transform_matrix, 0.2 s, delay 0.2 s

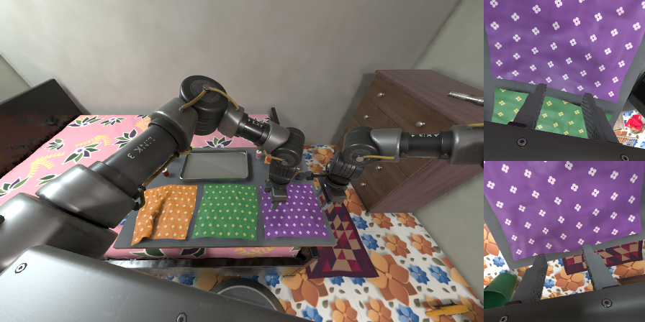R 504 -219 831, 0 0 -100, 98 20 0, 47. L 467 -35 830, 0 0 -100, -98 -20 0, 47. Base. Head 12 47. Camera 128 17 1397, 67 15 -73, 21 -98 0
right matrix: -0.199 0.980 -0.001 0.504 0.980 0.199 -0.002 -0.219 -0.002 -0.001 -1.000 0.831; gripper: 0.047
left matrix: 0.201 -0.980 0.000 0.467 -0.980 -0.201 0.004 -0.035 -0.004 0.000 -1.000 0.830; gripper: 0.047
base: 0.000 0.000 0.000
head: 0.214 0.818

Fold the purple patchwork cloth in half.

right matrix: -0.212 0.977 -0.003 0.501 0.977 0.212 0.007 -0.223 0.007 -0.002 -1.000 0.773
left matrix: 0.210 -0.978 -0.001 0.459 -0.978 -0.210 0.004 -0.034 -0.004 0.000 -1.000 0.773
